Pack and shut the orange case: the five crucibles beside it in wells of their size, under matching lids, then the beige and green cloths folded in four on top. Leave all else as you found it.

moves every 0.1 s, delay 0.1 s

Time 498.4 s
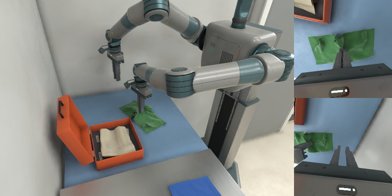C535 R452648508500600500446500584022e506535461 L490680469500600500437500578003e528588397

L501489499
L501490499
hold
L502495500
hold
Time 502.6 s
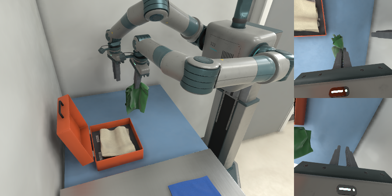C535 R452648508500600500446500584022e506535461 L484635465488596525457472586003e537569376

hold
hold
hold
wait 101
R501498499499498501500 L502498499500502500500
R501498498498495501500 L503498498501504500500
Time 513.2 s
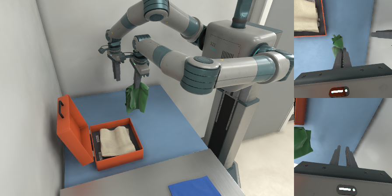C535 R452648508500600500446500584022e506535461 L483635465488596525458472586003e537569376

R502497496497490502500 L503496495502507500500
R502497495495486503500 L504495493503509501500
R502496493494483504500 L505494491503511501500
R501496492493481504500 L506493491503513501500
R502496491492479504500 L506493491504514501500
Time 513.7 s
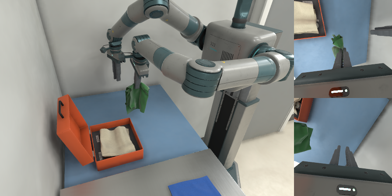C535 R452648507498600495436502577022e506532463 L484634463490595528465470589003e539570374

R502496492492479504500 L506492490504515501500
R502495491492478505500e494484522 L506493490504515501500
R502495491492478505500e493484523 L506493489504515501500
R502495491492478505500 L506493489504514501500
R503496492492479504500 L506492490504514501500
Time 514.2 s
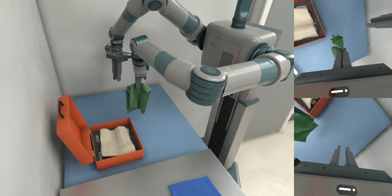C535 R453646503495599484417505555022e505525470 L486632459494594534483465592003e541574369

R503496492492479504500 L506492490503514501500
R504496492492479504500e491497515 L506493489503515500500
R503495492492478505500e492502508 L506494489503515500500
R503495491492478505500e492504506 L507494489504516500500
R503495490492479504500e491507503 L507495490504516500500
